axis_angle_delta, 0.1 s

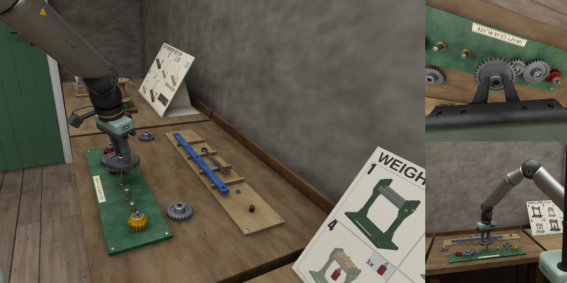R 381 461 100, 17 7 -98, -37 93 0, 27. Base. Camera 267 -260 496, 43 79 -44, 89 -44 7

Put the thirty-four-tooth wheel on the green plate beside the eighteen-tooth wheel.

position: -0.7 -0.8 0.0; rotation: 0.09 0.21 -0.97 1.1; gripper: 0.1
base: 0.0 0.0 0.0
